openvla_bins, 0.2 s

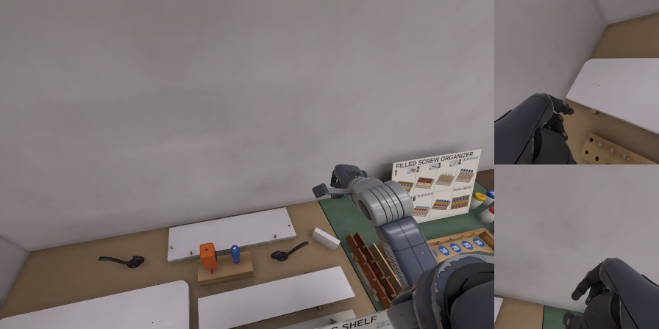R 254 73 615, 3 50 87, 14 -86 49, 9, tips 15 30 125, 15 64 125, 6 44 74, -10 40 66, -21 40 59. L -534 553 431, -1 71 70, 92 28 -27, 72, tips 15 12 123, 15 -105 124, 6 -44 74, -10 -40 66, -21 -39 60. Base. Camera 1707, 0 -70 -71

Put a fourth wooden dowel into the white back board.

128 128 128 128 128 128 25 128 128 128 128 128 128 128 128 128 128 128 128 128 128 128 131 138 123 130 124 121 190 128 128 128 128 128 128 128 128 128 128 128 128 128 128 128 128 128 128
